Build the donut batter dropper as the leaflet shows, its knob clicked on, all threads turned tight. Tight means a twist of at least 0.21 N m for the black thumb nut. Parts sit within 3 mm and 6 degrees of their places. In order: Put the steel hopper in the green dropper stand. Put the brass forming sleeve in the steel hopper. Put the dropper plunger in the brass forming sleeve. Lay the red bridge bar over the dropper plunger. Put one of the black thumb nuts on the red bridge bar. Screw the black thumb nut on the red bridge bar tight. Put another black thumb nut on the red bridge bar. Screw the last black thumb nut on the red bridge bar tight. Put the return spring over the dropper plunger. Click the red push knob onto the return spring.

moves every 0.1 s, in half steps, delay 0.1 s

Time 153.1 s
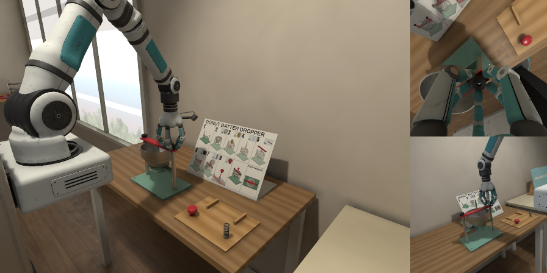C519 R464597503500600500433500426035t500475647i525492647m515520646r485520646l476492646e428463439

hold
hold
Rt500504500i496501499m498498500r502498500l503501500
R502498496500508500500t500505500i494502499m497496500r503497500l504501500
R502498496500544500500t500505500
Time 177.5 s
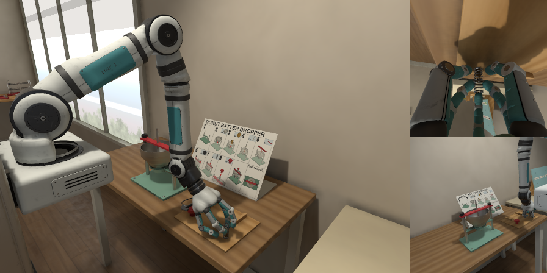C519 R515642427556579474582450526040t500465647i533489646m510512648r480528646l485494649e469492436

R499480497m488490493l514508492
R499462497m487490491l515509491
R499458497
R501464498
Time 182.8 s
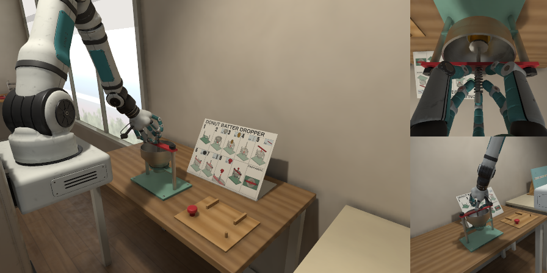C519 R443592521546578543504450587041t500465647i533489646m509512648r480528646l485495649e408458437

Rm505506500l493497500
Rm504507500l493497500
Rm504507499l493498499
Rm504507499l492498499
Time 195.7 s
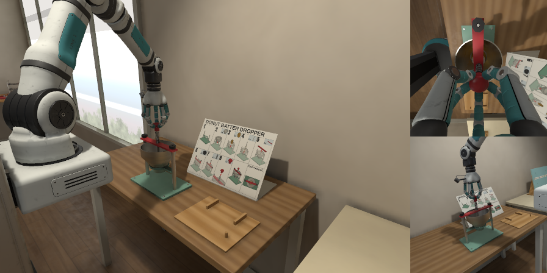C519 R445580522500600501599500485030t500477646i522493645m514519646r487519645l478493646e418461440

R500500496
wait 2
Rt500527483i466511475m477468472r522470474l536511473
R499498497t500510495i487504493m491488493r508488493l514504493
Rt500499500i499500500m500500501r500499500l501500500
Ri500500499m500501500r500501500l500500499
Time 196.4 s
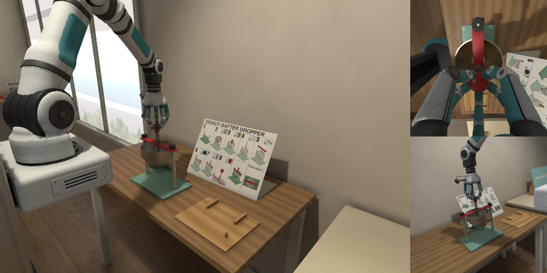C519 R444580522500600501599500485034t500475646i524492646m515520647r485520646l477493647e418461440

Ri500500499l500500499
R500496496t500500499i500500499m500500499r500500499l500500499
R500472496t500498499i502500499m501501499r499501499l498500499
R501442494502500501500t500493500i506498500m504505499r496505500l493498500
R496422480510500507500t500490501i510497501m506508500r494508501l490497501
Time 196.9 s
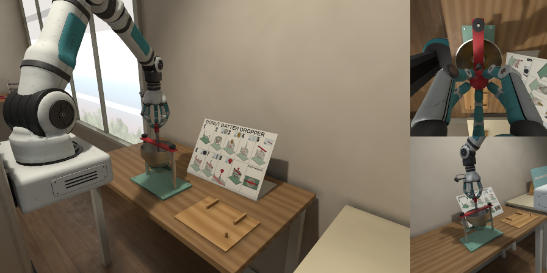C519 R444572521499600502599501485043t500470646i528491645m517524646r483524646l472492646e417459437

R491422464517500515500t500488501i512496502m507510501r493510501l489496501
R485438444525500526500t500489500i512496501m507510500r492510500l489496500
R481458429535500533500t500489500i512496500m507509500r492510500l489496500
R482468422538500536500t500489500i512496500m507509500r493510500l488496500
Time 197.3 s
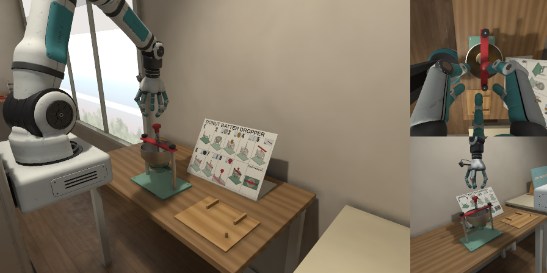C519 R440560509479595524596524488072t500456647i542487646m526535647r474535646l459487647e414451417

R483472425537500533500t500489500i511496500m507510500r493510500l488496500
R484476441531500528500t500489500i511496500m507510500r493510500l488496500
R486482455523500522500t500489500i511496500m507510500r493510500l489496500
R493490477512500512500t500489500i512496500m507510500r493510500l489496500
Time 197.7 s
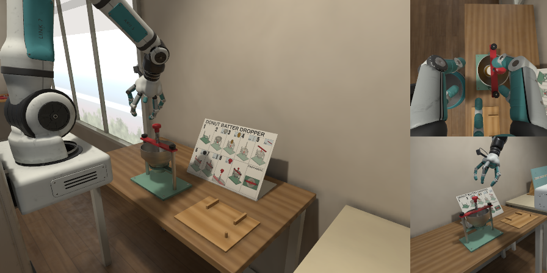C519 R437556499464583542590543494096t500444647i554483647m533545647r467546647l447483647e409448403

Rt500489500i512496500m507509500r493509500l489496500
Rt500489500i511496500m507509500r493509500l489496500
Rt500489500i511496500m507509500r493509500l489496500
R500498496t500489500i511496500m507510500r493509500l489497500
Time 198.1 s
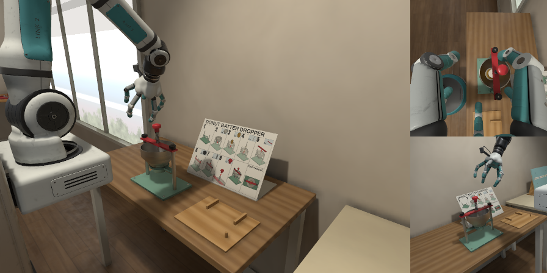C519 R436555498462582543589544495124t500430647i568478647m541556647r459557647l434478647e409448403

R500498496t500489500i511497500m507510500r493509500l489497500
Rt500489500i511497500m506509500r493509500l489497500
Rt500489500i511497500m506509500r493509500l489496500
Rt500492500m505507500r495507500l491497500
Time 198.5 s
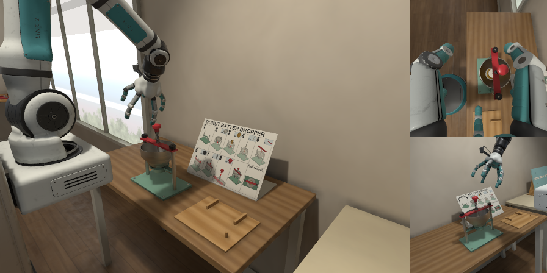C519 R436555498462582543589544495158t500413647i584473647m551570647r448570647l417473647e409448403

Rt500495500
hold
hold
hold
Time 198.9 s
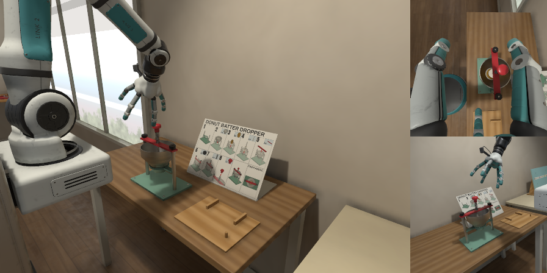C519 R436555498462582543589544495158t500410647i586472647m553573647r447573647l414472647e409448403

hold
hold
hold
hold
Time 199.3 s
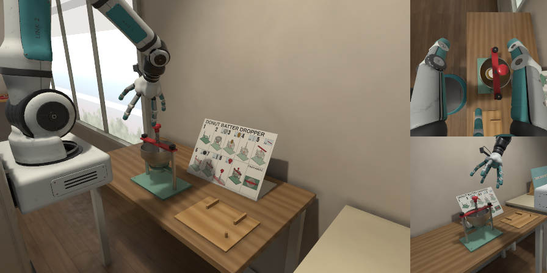C519 R436555498462582543589544495158t500410647i586472647m553573647r447573647l414472647e409448403

hold
hold
hold
hold
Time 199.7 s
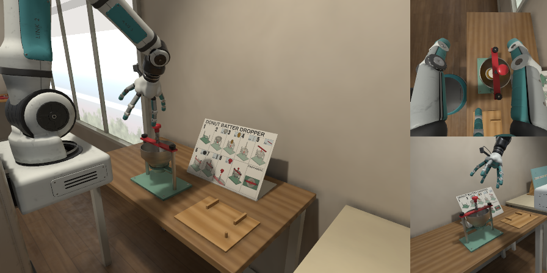C519 R436555498462582543589544495158t500410647i586472647m553573647r447573647l414472647e409448403

done
